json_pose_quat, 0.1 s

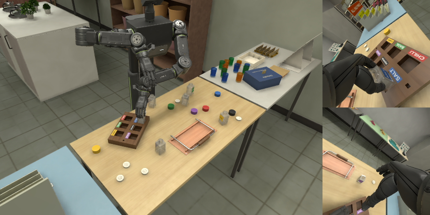R 516 -239 372, 0 0 -100, 100 0 0, 81, tips 13 -10 103, 18 89 104, 3 90 105, -11 90 102, -24 88 86. L 425 -264 89, 5 2 -100, -69 73 -2, 38, tips 12 -14 104, 17 -64 105, 3 -64 105, -11 -64 102, -23 -60 92. Base. Camera 1406 -689 970, -68 40 -61, 49 87 2
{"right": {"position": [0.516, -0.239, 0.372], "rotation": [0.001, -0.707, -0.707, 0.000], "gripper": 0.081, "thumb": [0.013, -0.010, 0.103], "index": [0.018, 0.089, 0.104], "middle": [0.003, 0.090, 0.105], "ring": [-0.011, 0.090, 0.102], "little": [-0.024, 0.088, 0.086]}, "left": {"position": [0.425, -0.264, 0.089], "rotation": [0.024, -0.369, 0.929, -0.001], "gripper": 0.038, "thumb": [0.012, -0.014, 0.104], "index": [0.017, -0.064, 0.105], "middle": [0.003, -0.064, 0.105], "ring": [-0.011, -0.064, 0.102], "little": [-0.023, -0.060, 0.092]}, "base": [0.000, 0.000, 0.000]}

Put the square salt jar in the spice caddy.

{"left": {"position": [0.427, -0.264, 0.088], "rotation": [0.015, -0.370, 0.929, 0.002], "gripper": 0.023, "thumb": [0.014, -0.039, 0.097], "index": [0.018, -0.050, 0.102], "middle": [0.003, -0.056, 0.103], "ring": [-0.011, -0.060, 0.101]}}
